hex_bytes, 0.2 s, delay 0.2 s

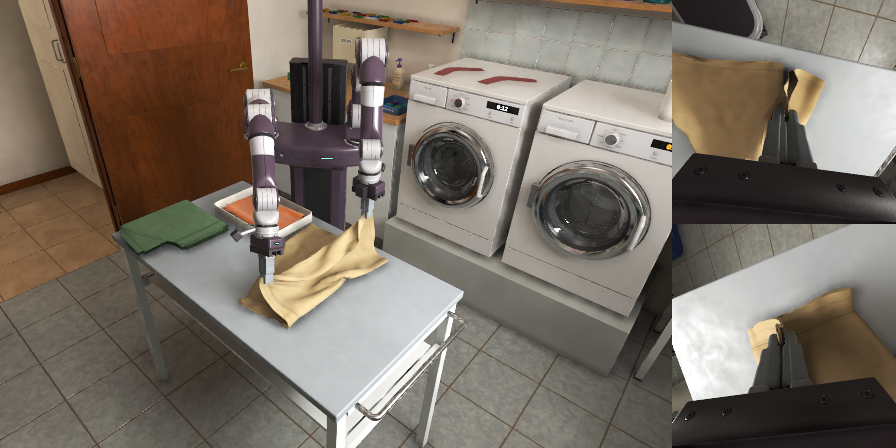R -181 819 999, 0 92 -40, -68 30 67, 6. L 114 756 1260, 0 100 0, 75 0 -66, 3. Base. Camera 1727, 1 54 84, 100 -2 0

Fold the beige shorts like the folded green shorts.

8037F180E8178057E6F498117A46838077FF889FE9803803800
